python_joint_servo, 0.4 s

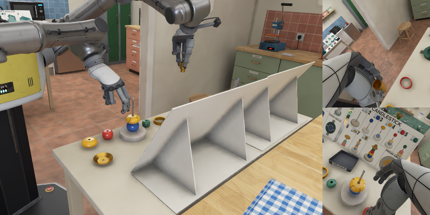R joints 103 29 -73 101 -112 90 -73, 538 109 132, 2 16 -99, 98 -18 -1, 71, tips 11 7 134, 26 93 136, 7 94 135, -11 44 69. L joints 128 45 -137 70 132 -107 157, 652 375 250, 1 0 -100, 72 -69 0, 20, tips 15 -28 134, 26 -64 136, 7 -65 135, -11 -47 60. Torso joints 637. Base. Camera 1055 -493 473, -45 80 -40, 86 51 5
right.servo_j([1.790, 0.500, -1.278, 1.762, -1.958, 1.571, -1.268])
right.gripper.move(0.071)
right.move_thumb(0.011, 0.007, 0.134)
right.move_index(0.026, 0.093, 0.136)
right.move_middle(0.007, 0.094, 0.135)
right.move_ring(-0.011, 0.044, 0.069)
left.servo_j([2.228, 0.792, -2.391, 1.227, 2.302, -1.867, 2.742])
left.gripper.move(0.020)
left.move_thumb(0.015, -0.028, 0.134)
left.move_index(0.026, -0.064, 0.136)
left.move_middle(0.007, -0.065, 0.135)
left.move_ring(-0.011, -0.047, 0.060)
torso.move(0.637)
base.move(0.000, 0.000, 0.000)

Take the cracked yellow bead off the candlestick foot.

right.servo_j([1.720, 0.509, -1.231, 1.680, -2.023, 1.347, -1.411])
right.gripper.move(0.077)
right.move_thumb(0.011, 0.004, 0.134)
right.move_index(0.025, 0.097, 0.136)
right.move_middle(0.007, 0.097, 0.135)
right.move_ring(-0.011, 0.044, 0.070)
left.servo_j([2.228, 0.792, -2.391, 1.226, 2.302, -1.868, 2.742])
left.gripper.move(0.005)
left.move_thumb(0.009, -0.043, 0.130)
left.move_index(0.024, -0.057, 0.133)
left.move_middle(0.006, -0.060, 0.132)
left.move_ring(-0.011, -0.046, 0.061)
